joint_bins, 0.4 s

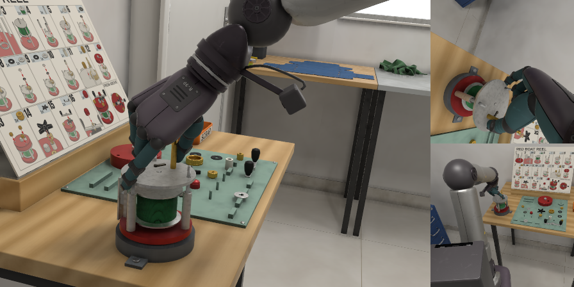R joints -6 19 -15 96 18 30 -76, 600 -66 110, 21 -50 -84, 72 66 -22, 50, tips 15 4 125, 16 93 126, 6 45 63, -10 43 56, -22 42 51. Torso joints 520. Base. Camera 588 554 339, -10 -95 -29, -99 8 8

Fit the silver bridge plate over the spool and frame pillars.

130 130 130 131 130 123 125 93 128 128 128 128 128 128 128 128 128 128 128 128 128 128 128 128 128 128 128
